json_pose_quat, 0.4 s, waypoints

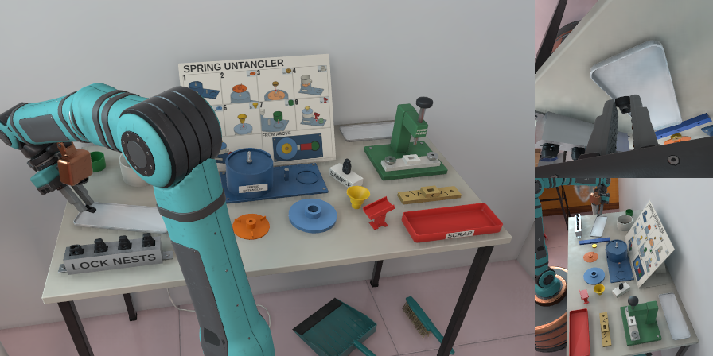R 560 234 52, -35 -38 -85, 74 -67 0, 16. Base. Camera -397 156 771, 74 -31 -60, -38 -93 0
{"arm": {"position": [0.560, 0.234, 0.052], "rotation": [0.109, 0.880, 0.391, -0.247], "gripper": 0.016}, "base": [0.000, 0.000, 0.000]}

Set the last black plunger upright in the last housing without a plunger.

{"arm": {"position": [0.530, 0.239, 0.080], "rotation": [0.053, 0.795, 0.599, -0.076], "gripper": 0.010}}
